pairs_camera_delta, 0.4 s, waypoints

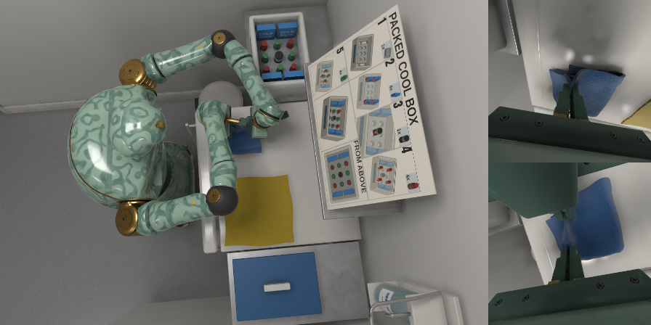R -46 -132 1280, 28 11 95, 2 99 -12, 3. L 25 -128 1279, -27 12 96, 3 99 -12, 4. Base. Camera 1277, 0 -21 -98

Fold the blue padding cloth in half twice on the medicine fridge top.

R: position x=+0 y=-10 z=+24 rotation rx=+1.0 ry=-0.1 rz=+0.1 grip=-3 | L: position x=+0 y=-11 z=+24 rotation rx=+0.9 ry=+0.0 rz=+0.0 grip=-4
